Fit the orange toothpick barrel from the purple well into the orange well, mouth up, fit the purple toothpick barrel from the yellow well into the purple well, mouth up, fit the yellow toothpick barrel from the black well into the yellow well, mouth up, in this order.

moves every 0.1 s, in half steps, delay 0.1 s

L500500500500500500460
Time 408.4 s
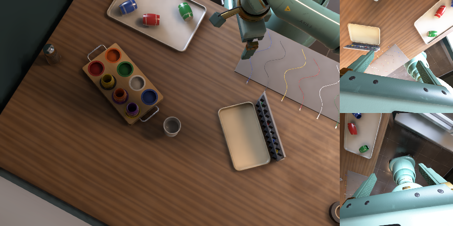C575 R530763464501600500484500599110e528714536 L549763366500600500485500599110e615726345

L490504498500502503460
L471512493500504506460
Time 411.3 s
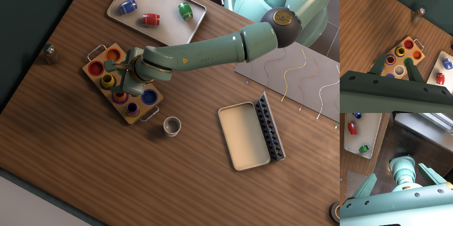C575 R530763464501600500484500599110e528714536 L472797348451587509519500598052e567745363

R498546501e496516501 L502552499502500499500e504588489
R499552498e493524501 L500556497e502588490
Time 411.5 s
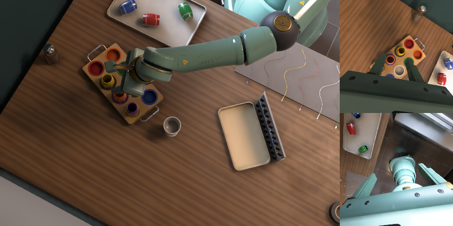C575 R530768464501600500484500599110e527716536 L472802348452587510519500598052e568754362

R500544500e492526499 L500546497e502580490
R504538502e492526499 L502536499e504576489
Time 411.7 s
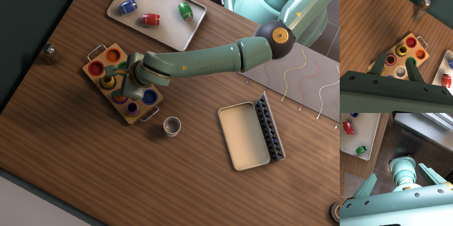C575 R529773464501600500484500599110e526719536 L472808348452587510519500598052e568763360

R504526502e493524501 L503524500e504570486
R503512500e498510501 Le502548493
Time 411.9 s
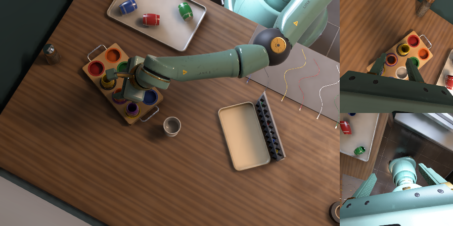C575 R530777464501600500484500599110e525721536 L472812347452587510519500598052e568770359

R503500500 L503498500501500502500
hold
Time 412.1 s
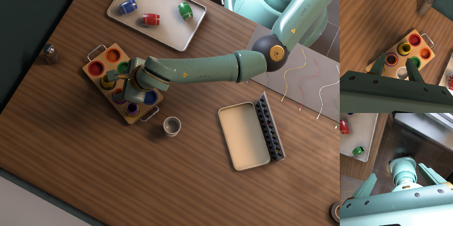C575 R529778464501600500484500599110e526721536 L472812347451587510519500598052e569773359

hold
L498502501
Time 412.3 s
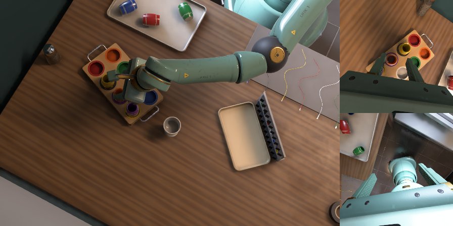C575 R530777464501600500484500599110e526721536 L472811347451587510519500598052e569773359

L497504500
L498512494497500500500
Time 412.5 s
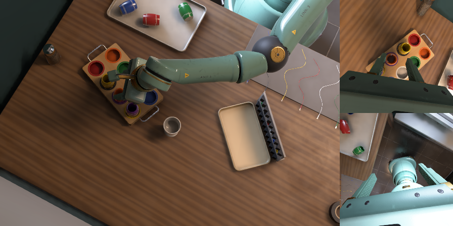C575 R530778464501600500484500599110e526721536 L472812347451587510519499598052e568773359

L494526490494498500500
L494536492
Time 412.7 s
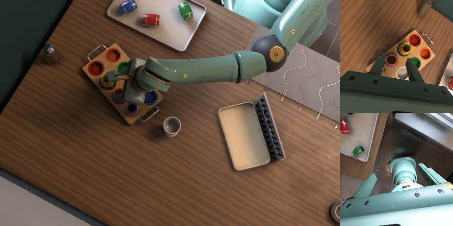C575 R530778464501600500484500599110e526721536 L472813346451587509519501598052e568774360

L497540497497500500500
L502538499
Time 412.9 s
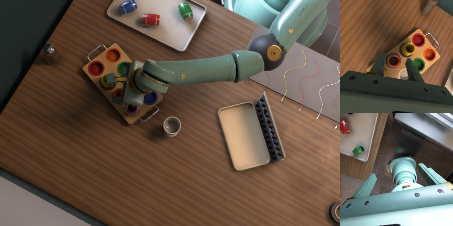C575 R530778464501600500484500599110e526721536 L471818346451587508519502598052e567775361

L502532499
L502520499
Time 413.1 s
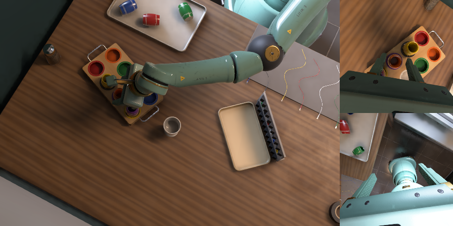C575 R530778464501600500484500599110e526721536 L471822346451587508519502598052e567777361

hold
L501498502
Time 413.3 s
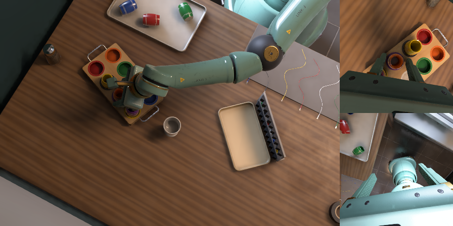C575 R530778464501600500484500599110e526721536 L471824345451587508519502598052e567777361

L501498502500500500460
L501498502500500500460
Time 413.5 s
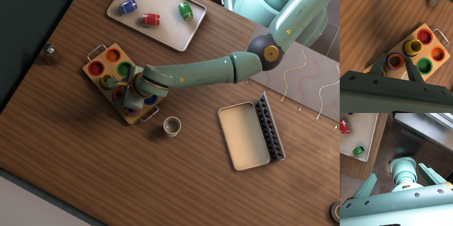C575 R530778464501600500484500599110e526721536 L471823346451587507519502598052e567777361

L501498502500500500460
L502498499500500500490
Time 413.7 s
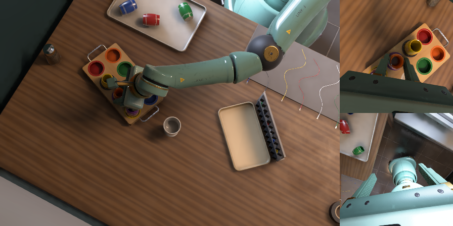C575 R530778464501600500484500599110e526721536 L471823346451587508519502598037e567777361

L502498499500500500490
L501498502500500500490
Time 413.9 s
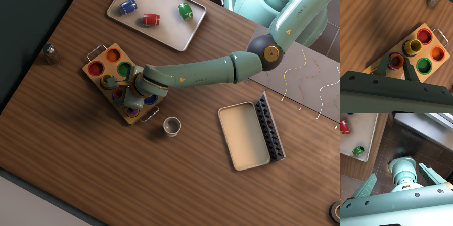C575 R530778464501600500484500599110e526721536 L471823345451587508519502598037e567777361

hold
hold
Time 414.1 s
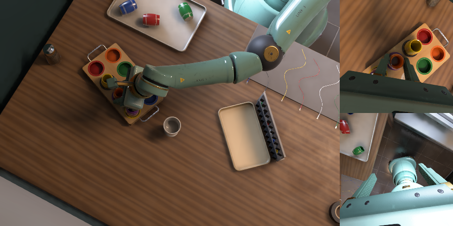C575 R530778464501600500484500599110e526721536 L471823346452587507519502598037e567777361

L500498500
hold
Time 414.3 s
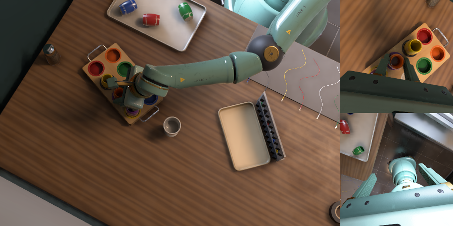C575 R530778464501600500484500599110e526721536 L471823345452587507519502598037e567777361

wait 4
L503496500
hold
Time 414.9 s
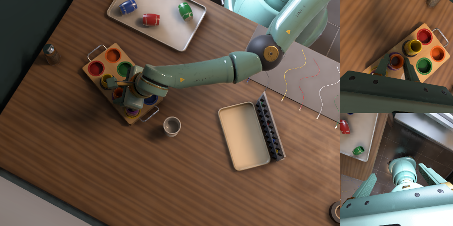C575 R530778464501600500484500599110e526721536 L471823346452587507519502598037e567777361

hold
hold
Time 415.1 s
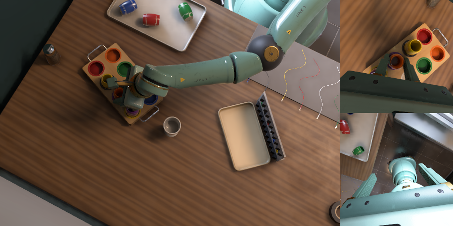C575 R530778464501600500484500599110e526721536 L471823345452587507519502598037e567777361

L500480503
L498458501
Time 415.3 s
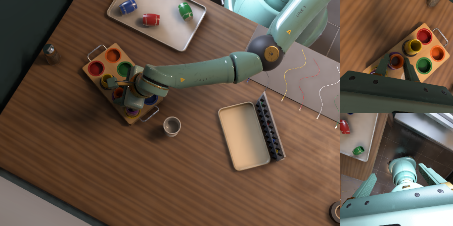C575 R530778464501600500484500599110e526721536 L471823346452587507519502598037e567777361

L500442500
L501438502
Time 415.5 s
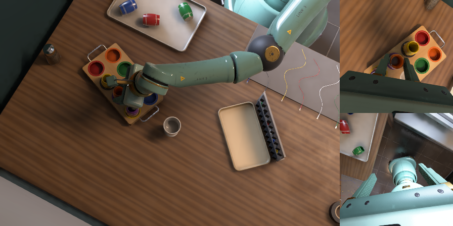C575 R530778464501600500484500599110e526721536 L471818346451587507519502598037e567774360

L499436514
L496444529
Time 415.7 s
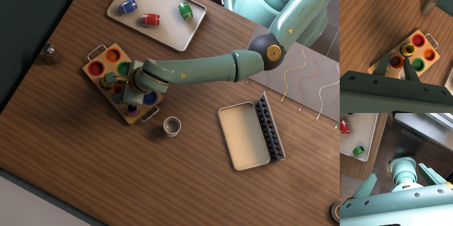C575 R530778464501600500484500599110e526721536 L471811346451587507519502598038e567772360

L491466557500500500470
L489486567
